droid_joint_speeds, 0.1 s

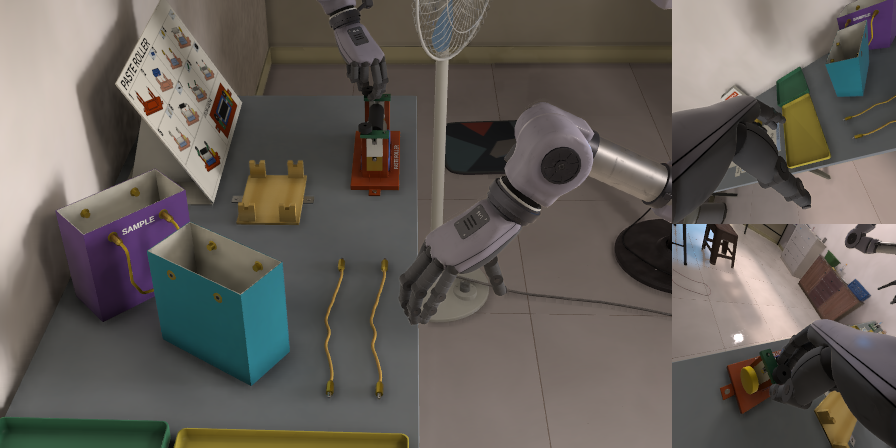R joints 16 41 50 65 -104 -139, 315 -554 128, 2 0 -100, -39 92 0, 31, tips 15 24 124, 23 70 125, 5 69 125, -11 40 66, -27 38 59. L joints -12 18 131 12 -81 12, 400 320 287, 0 0 -100, -100 0 0, 96, tips 15 12 123, 26 -105 124, 5 -106 125, -16 -106 122, -40 -102 103. Torso joints 663. Base. Camera 697 1204 1041, -14 -81 -57, -98 19 -3

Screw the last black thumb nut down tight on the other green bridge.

[0.18, -0.09, -0.22, -0.26, -0.07, -0.29, 0.68, 0.000, 0.000, 0.000, 0.000, 0.000, 0.000, 0.000, 0.000, 0.000, 0.000, 0.000, 0.000, 0.000, 0.000, 0.000, 0.01, 0.00, 0.00, 0.00, 0.00, 0.00, 0.00, 0.000, 0.000, 0.000, 0.000, 0.000, 0.000, 0.000, 0.000, 0.000, 0.000, 0.000, 0.000, 0.000, 0.000, 0.000, 0.000, 0.000, 0.000, 0.00]
